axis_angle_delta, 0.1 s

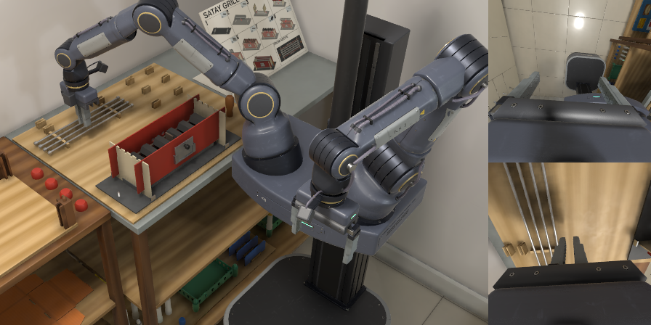R 291 -656 92, -1 1 -100, 0 100 1, 13. L 386 221 276, 0 0 -100, 0 -100 0, 110. Base. Camera 1134 625 1178, -59 -48 -64, -64 77 2

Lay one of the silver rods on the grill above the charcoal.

right position: 2.5 -2.9 -2.0; rotation: -0.78 -0.61 -0.17 0.4
left position: 0.0 0.0 0.0; rotation: 0.82 0.57 -0.02 0.1
